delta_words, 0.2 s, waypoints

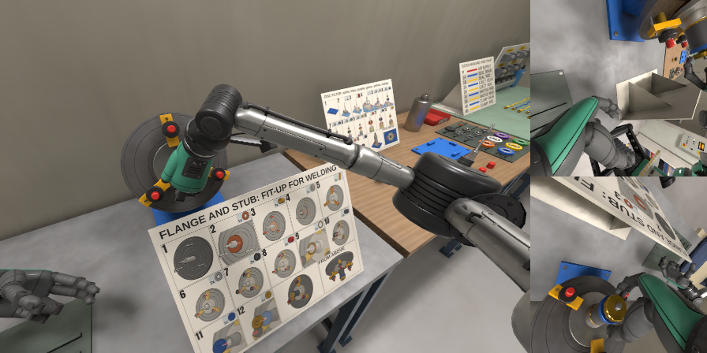R -166 297 401, -46 43 78, -25 78 -58, 57, tips 11 11 124, 24 81 126, 7 85 126, -10 42 57, -22 41 51. L -323 385 169, 94 -6 -32, -23 -83 -50, 75, tips 15 -2 124, 23 -92 126, 6 -91 125, -10 -40 66, -22 -39 60. Base. Head -10 36. Camera 548, 0 62 79, 100 -1 0

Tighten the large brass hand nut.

R away 1 tipaway 0 open 18t503492500i499511500m499508500r500499504l501499503 L right 0 open 1t500499500i501500500m500499500r500500500l500499499 B500500500 E501500
